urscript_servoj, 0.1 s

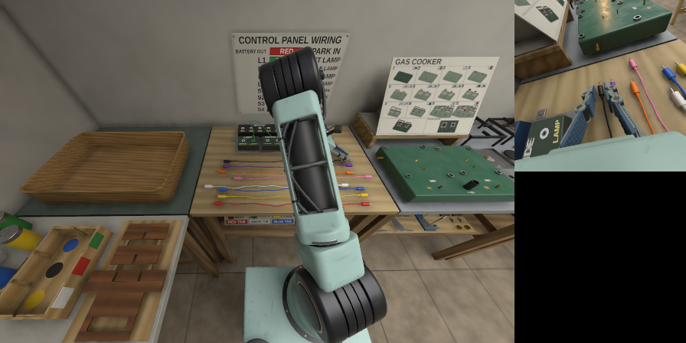R joints -19 46 -29 101 -50 47 -54, 537 -253 35, 0 -82 -58, -100 0 -1, 21. Torso joints 292. Base. Camera -2 134 565, 65 0 -76, -1 -100 0
servoj([-0.3355, 0.8000, -0.5148, 1.7557, -0.8685, 0.8253, -0.9394])
rq_move(216)
set_torso([0.292])
set_base([0.000, 0.000, 0.0000])

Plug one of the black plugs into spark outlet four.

servoj([-0.3281, 0.8246, -0.5166, 1.7538, -0.8764, 0.8005, -0.9217])
